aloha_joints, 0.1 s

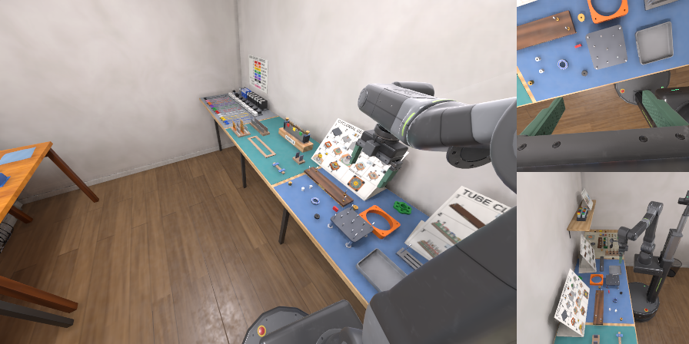R joints -63 19 78 0 83 63, 320 367 357, 0 0 -100, 0 -100 0, 110. Torso joints 495. Base. Head 72 41. Camera -142 82 722, 24 71 -66, 95 -32 0
[-1.099, 0.331, 1.366, -0.001, 1.446, 1.099, 1.00, 0.495, 0.000, 0.000, 0.000, 1.248, 0.722]

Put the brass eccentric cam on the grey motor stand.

[-1.098, 0.328, 1.369, 0.000, 1.445, 1.098, 1.00, 0.495, 0.019, 0.040, 0.095, 1.248, 0.722]
